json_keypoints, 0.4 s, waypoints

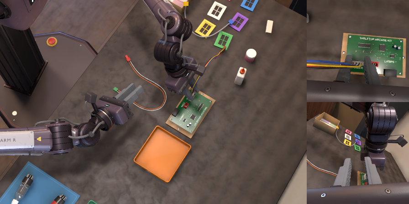R 489 -149 173, 33 92 -19, 79 -16 59, 24. L 642 -51 59, 47 -9 -88, -20 -98 0, 22. Camera 738 -666 1561, -12 34 -93, 93 37 1
{"right": {"points": [448.9, -259.4, 195.4, 471.4, -145.0, 159.5, 506.5, -152.2, 185.7]}, "left": {"points": [586.2, -40.0, 164.3, 638.3, -71.8, 58.9, 646.5, -30.8, 58.8]}}

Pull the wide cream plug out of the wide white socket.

{"right": {"points": [448.5, -259.3, 195.4, 471.0, -144.9, 159.5, 506.0, -152.2, 185.6]}, "left": {"points": [584.9, -39.1, 170.1, 639.5, -60.1, 64.9, 643.5, -40.4, 64.9]}}
